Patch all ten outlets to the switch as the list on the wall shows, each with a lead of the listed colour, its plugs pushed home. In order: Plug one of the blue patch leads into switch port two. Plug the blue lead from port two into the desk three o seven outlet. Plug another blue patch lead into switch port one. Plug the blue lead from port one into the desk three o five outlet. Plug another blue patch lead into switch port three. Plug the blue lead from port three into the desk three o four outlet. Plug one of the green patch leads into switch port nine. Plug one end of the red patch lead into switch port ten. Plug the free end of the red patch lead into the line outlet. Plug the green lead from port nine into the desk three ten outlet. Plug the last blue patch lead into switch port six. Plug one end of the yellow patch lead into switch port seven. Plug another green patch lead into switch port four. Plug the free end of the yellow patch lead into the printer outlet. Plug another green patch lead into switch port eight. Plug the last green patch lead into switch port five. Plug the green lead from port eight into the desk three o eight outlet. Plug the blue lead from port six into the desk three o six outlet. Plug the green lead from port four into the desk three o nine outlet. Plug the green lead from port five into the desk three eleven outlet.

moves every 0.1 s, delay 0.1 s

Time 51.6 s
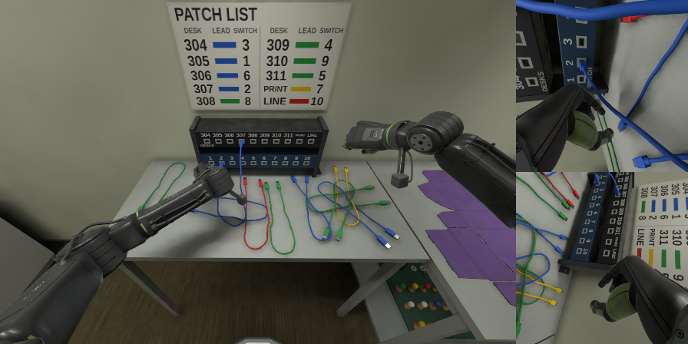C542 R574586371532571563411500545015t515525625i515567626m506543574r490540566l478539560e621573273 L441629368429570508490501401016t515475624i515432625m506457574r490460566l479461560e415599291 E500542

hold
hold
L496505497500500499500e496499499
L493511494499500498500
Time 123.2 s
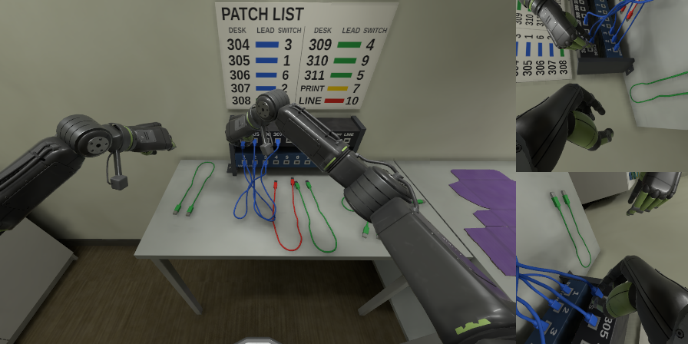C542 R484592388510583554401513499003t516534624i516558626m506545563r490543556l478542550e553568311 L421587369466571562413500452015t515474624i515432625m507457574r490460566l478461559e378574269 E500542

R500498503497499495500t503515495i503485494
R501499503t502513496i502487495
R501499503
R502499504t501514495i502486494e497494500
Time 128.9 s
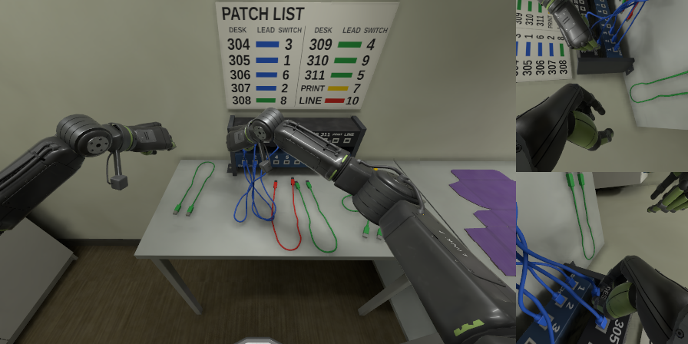C542 R486600387512570571401515502003t515533624i516557625m506545563r490543556l478542551e562574310 L421587369466571562413500452015t515474624i515432625m507457574r490460566l479461559e378574269 E500542

R499486493500511510500e506500499
R499480497500513513500e502498501
R499481499500512512500
R499488499500508507500
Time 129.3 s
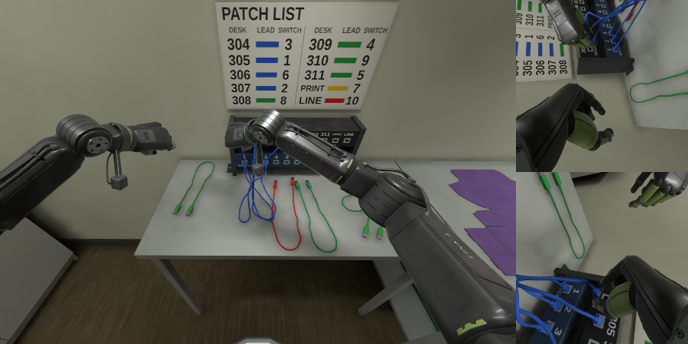C542 R485593386513572568402497521003t515533624i516557625m506545563r490543556l478542551e564574310 L421587369466571562413500452015t515474624i515432625m507457574r490460566l478461559e378574269 E500542

hold
hold
hold
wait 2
R502499499502496501500t502513496
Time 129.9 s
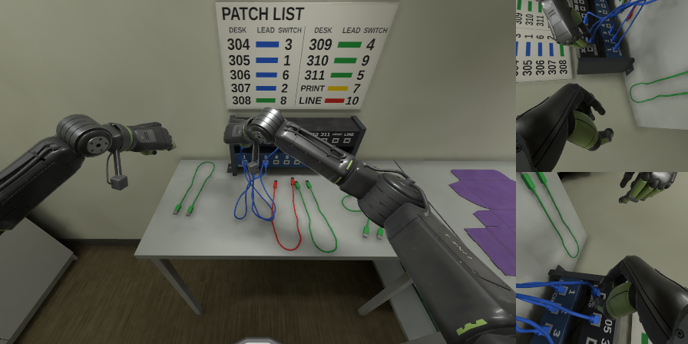C542 R485592386513572568403497522003t515533624i516557625m506545563r490543556l478542551e563574310 L421587369466571562413500452015t515474624i515432625m507457574r490460566l478461559e378574269 E500542

R503499500503492502500
R503499501504490502500
R503499501504491502500
R502499500502494502500
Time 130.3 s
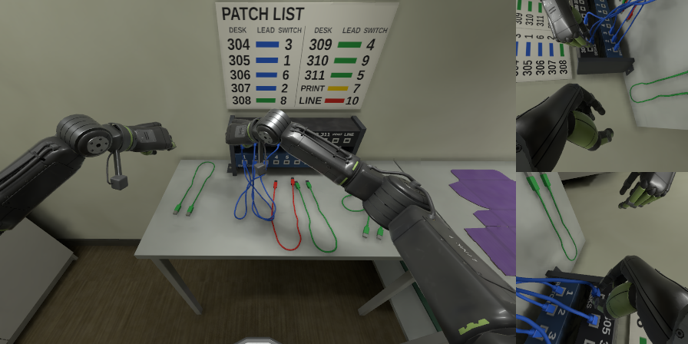C542 R485592387502568573401493509003t515533624i516557625m506545563r490543556l478542551e567576309 L421587369466571562413500452015t515474624i515432625m507457574r490460566l478461559e378574269 E500542

R501499499501498501500
hold
hold
hold
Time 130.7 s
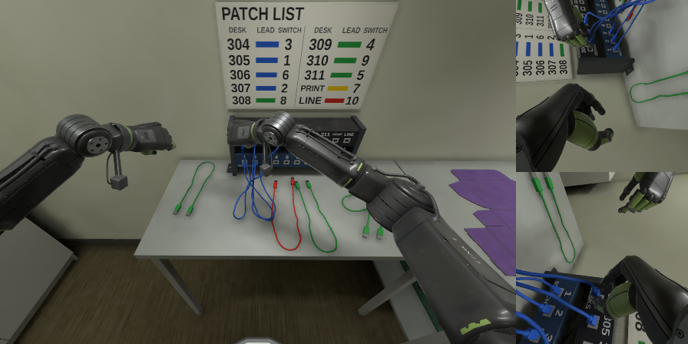C542 R485592387500568574401492507003t515533624i516557625m506545563r490543556l478542551e568576308 L421587369466571562413500452015t515474624i515432625m507457574r490460566l478461559e378574269 E500542

hold
R501498502
R501498505
R500498505
R500498504t503513496
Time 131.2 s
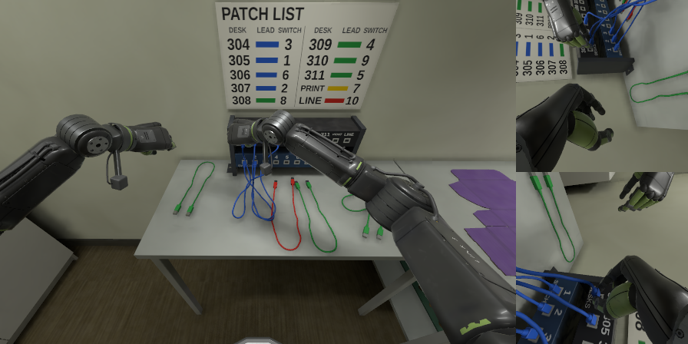C542 R485592389500568573401492507003t515533624i516557625m506545563r490543556l478542551e567576309 L421587369466571562413500452015t515474624i515432625m507457574r490460566l478461559e378574269 E500542

R500499504
R501499504
Rt502516495i503485494
Rt502519493i503482493
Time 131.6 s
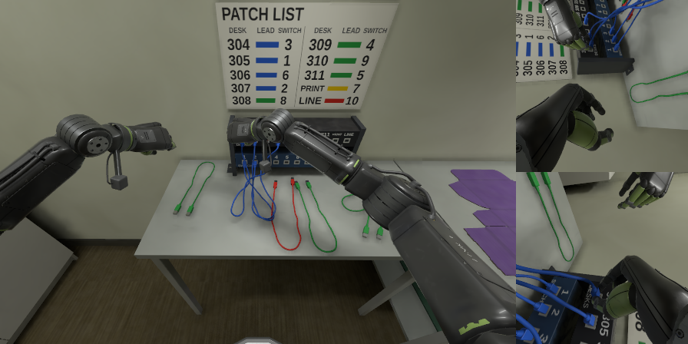C542 R484592390500568573401492507003t516533624i516557625m506545563r490543556l478542551e566575310 L421587369466570562413500452015t515474624i515432625m507457574r490460566l478461559e378574269 E500542

R502500502t502522492i504480491
Rt502525490i504477489
Rt503528488i505474487
Rt503529487
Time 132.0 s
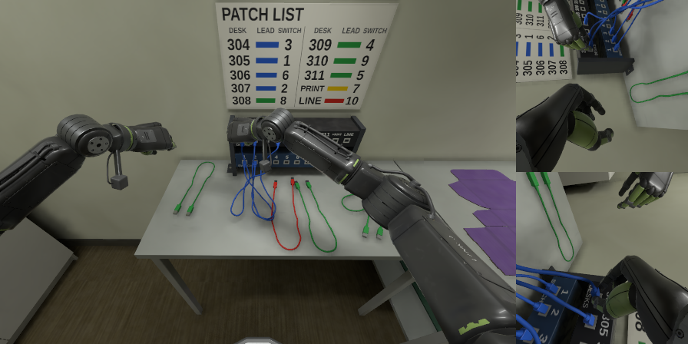C542 R484592390500568573401492507002t516533624i516556625m506545563r490543556l478542551e566575310 L421587369466571562413500452015t515474624i515432625m507457574r490460566l478461559e378574270 E500542

R502501502i505473486
hold
R501501502
R500500502
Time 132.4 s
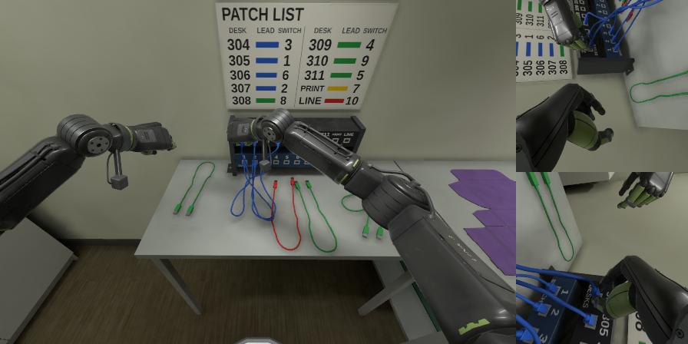C542 R484592390500568573401492507002t517534623i517556625m506545563r490543556l478542551e565575310 L421587369466571562413500452015t515474624i515432625m507457574r490460566l478461559e378574270 E500542

R501498502
R502498501
R503500501
hold
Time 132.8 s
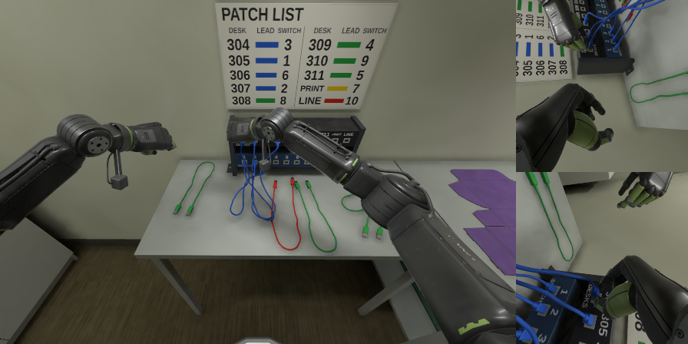C542 R484592390500568573401492507002t517534623i517556625m506545563r490543556l478542551e565575310 L421587369466571562413500452015t515474624i515432625m507457574r490460566l478461559e378574269 E500542

hold
R502500501
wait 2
R503501502t503532485i506469483
R504501503
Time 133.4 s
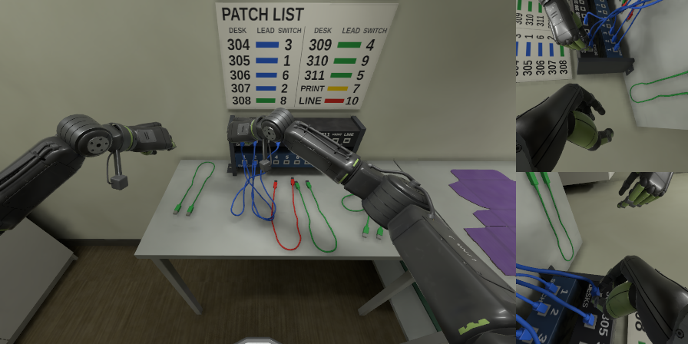C542 R484592391500568574401492507002t517534623i517556625m506545563r490543556l478542551e565575310 L421587369466571562413500452015t515474624i515432625m507457574r490460566l478461559e378574269 E500542

R504501504t503533484i506468482
R504500505
hold
L501499500
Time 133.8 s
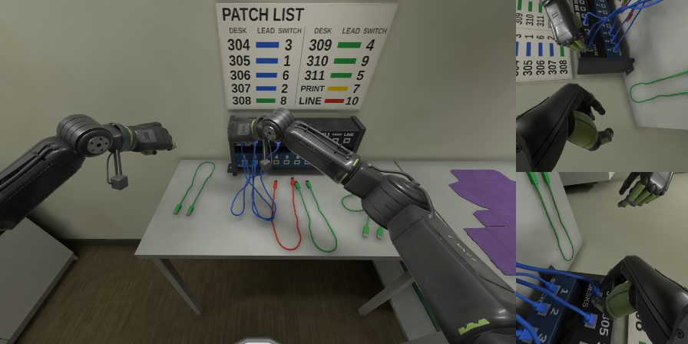C542 R485592391500568573401492507001t516534623i516556625m506545563r490543556l478542551e565575310 L421587369466570562413500452015t515474624i515432625m507457574r490460566l478461559e379574270 E500542

hold
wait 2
R502500501t501517494i503483493
R500499498t500501500i500499500
R500499497t500498500i499502500
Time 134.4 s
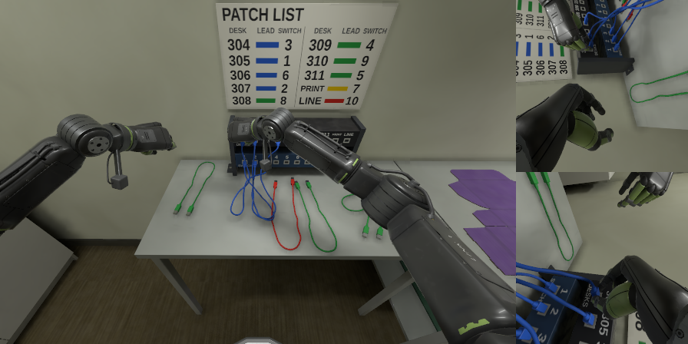C542 R484592391500568574401492507003t516533624i518557625m506545563r490543556l478542551e565575310 L421587369466571562413500452015t515474624i515432625m507457574r490460566l478461559e378574270 E500542

R501500496t500497500i499503500
R502501493501497498500
R502503488503495496500i500501500
R502503485503495495500
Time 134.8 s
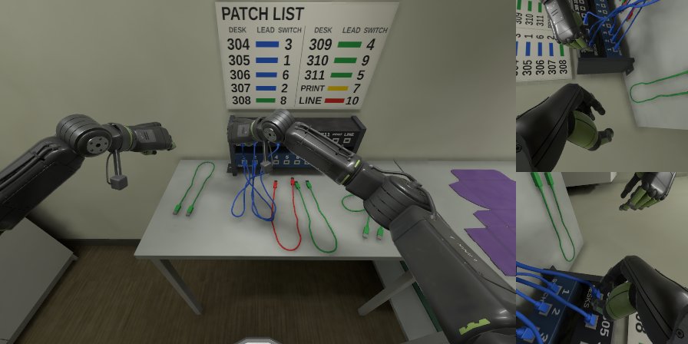C542 R485593388499566575400495503007t516530624i517560625m506545563r490543556l478542551e567576309 L421587369466571562413500452015t515474624i515432625m507457574r490460566l478461559e378574269 E500542

R502503486503495495500
R501501491t500501500i499501500
Ri499502500m500501503r500499502l500499501
R501499499500499500500t499501500m500500505r500498506l501498505
